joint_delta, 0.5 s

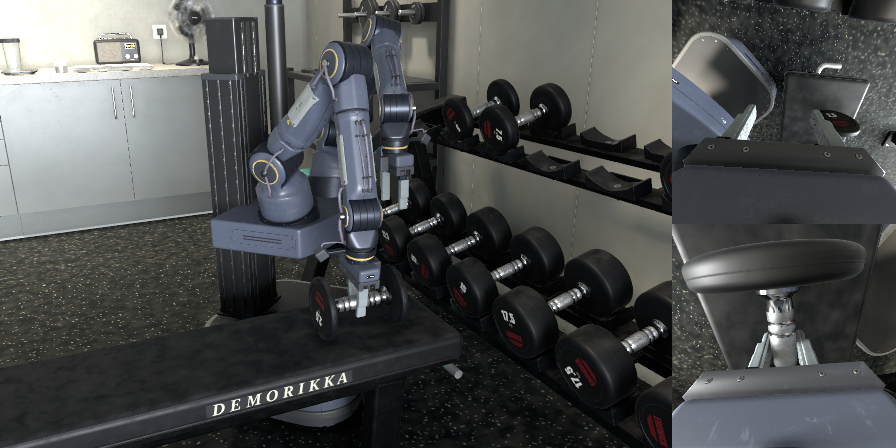R joints 3 42 -40 115 22 29 -96, 331 -368 497, -10 10 -99, -69 71 14, 32. L joints -46 45 8 94 -21 59 111, 340 -121 677, 0 0 -100, 71 -70 0, 79. Torso joints 226. Camera 763 -1534 1096, -36 88 -31, 93 37 -2

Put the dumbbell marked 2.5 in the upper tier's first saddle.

R500498499501499501500538
